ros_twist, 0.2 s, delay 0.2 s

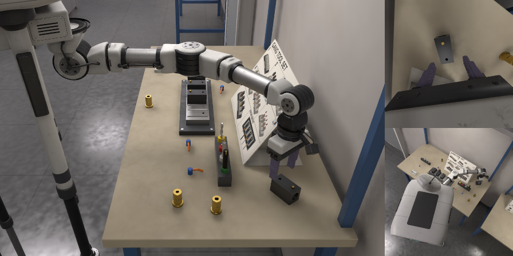R 680 -510 952, 0 1 -100, -97 -23 0, 66. Base. Camera 141 -1068 1610, 35 74 -57, 90 -43 0

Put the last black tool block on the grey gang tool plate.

twist: {linear: {x: 0.008, y: -0.006, z: -0.010}, angular: {x: 0.01, y: 0.01, z: -0.04}}
gripper: {position: 0.066}
cmd_vel: {linear: {x: 0.000, y: 0.000}, angular: {z: 0.00}}
